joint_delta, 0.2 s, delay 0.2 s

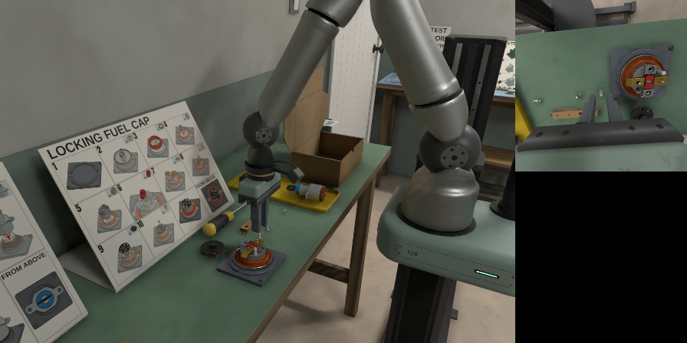R joints 74 24 13 129 -11 28 38, 220 -344 847, 0 0 -100, 100 0 0, 20. Torso joints 487. Base. Camera 915 37 1327, -80 -44 -40, -49 87 1

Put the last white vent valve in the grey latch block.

R487527486502489471510500 B500500500
